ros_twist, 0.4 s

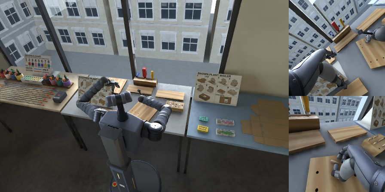R 639 82 814, 28 32 -90, 75 -66 0, 10, tips 18 30 106, 18 65 108, 6 44 74, -10 40 66, -21 39 60. L 445 316 1067, 0 0 -100, -100 0 0, 96, tips 15 12 123, 21 -106 124, 4 -106 125, -13 -107 122, -28 -104 102. Base. Camera -671 -554 2225, 66 34 -67, 39 -92 -8

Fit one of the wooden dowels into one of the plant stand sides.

right_twist: {linear: {x: 0.000, y: 0.000, z: 0.000}, angular: {x: 0.00, y: 0.00, z: 0.00}}
right_gripper: {position: 0.003}
right_thumb: {thumb_x: -0.001, thumb_y: 0.010, thumb_z: 0.001}
right_index: {index_x: 0.001, index_y: -0.013, index_z: 0.001}
right_middle: {middle_x: 0.000, middle_y: 0.000, middle_z: 0.000}
right_ring: {ring_x: 0.000, ring_y: 0.000, ring_z: 0.000}
right_little: {little_x: 0.000, little_y: 0.000, little_z: 0.000}
left_twist: {linear: {x: 0.000, y: 0.000, z: 0.000}, angular: {x: 0.00, y: 0.00, z: 0.00}}
left_gripper: {position: 0.096}
left_thumb: {thumb_x: 0.000, thumb_y: 0.000, thumb_z: 0.000}
left_index: {index_x: 0.000, index_y: 0.000, index_z: 0.000}
left_middle: {middle_x: 0.000, middle_y: 0.000, middle_z: 0.000}
left_ring: {ring_x: 0.000, ring_y: 0.000, ring_z: 0.000}
left_little: {little_x: 0.000, little_y: 0.000, little_z: 0.000}
cmd_vel: {linear: {x: 0.000, y: 0.000}, angular: {z: 0.000}}
